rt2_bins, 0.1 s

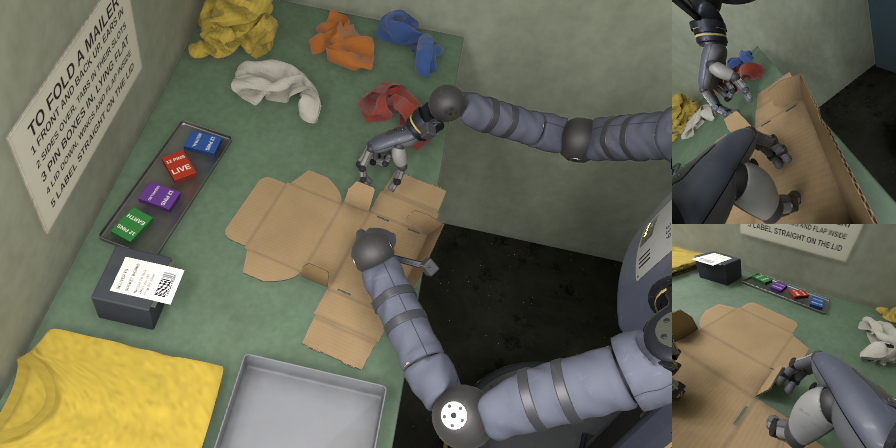R 605 -149 55, -11 39 -92, 99 11 -7, 37, tips 15 21 124, 26 75 126, 7 72 125, -10 40 66, -22 39 60. L 538 32 17, 1 1 -100, -16 99 1, 36, tips 15 -22 124, 24 -73 125, 6 -73 125, -10 -40 66, -21 -39 60. Base. Camera 398 847 1246, 17 -58 -80, -92 -37 7

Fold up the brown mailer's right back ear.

0 129 134 128 125 124 137 154 128 128 128 128 128 128 128 128 128 128 128 128 128 128 128 128 128 128 128 128 128 142 128 128 128 128 128 128 128 128 128 128 128 128 128 128 128 128 128 128
